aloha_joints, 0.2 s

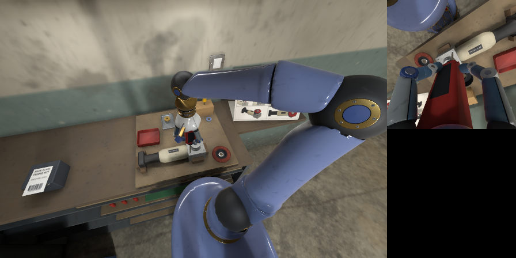R joints -97 -27 -65 125 -28 71 16, 344 63 210, 0 -4 -100, 87 48 -2, 38, tips 0 -28 145, 20 13 144, -25 16 146. Torso joints 577. Base. Head -14 52. Camera 11 132 695, 60 -15 -78, -25 -97 0
[-1.695, -0.477, -1.136, 2.177, -0.488, 1.245, 0.279, 0.27, 0.000, -0.028, 0.145, 0.020, 0.013, 0.144, -0.025, 0.016, 0.146, 0.577, 0.000, 0.000, 0.000, -0.250, 0.901]

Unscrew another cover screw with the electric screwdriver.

[-1.698, -0.477, -1.152, 2.195, -0.493, 1.221, 0.278, 0.17, 0.000, 0.003, 0.128, -0.014, -0.008, 0.118, 0.014, -0.008, 0.118, 0.576, 0.000, 0.000, 0.000, -0.252, 0.900]
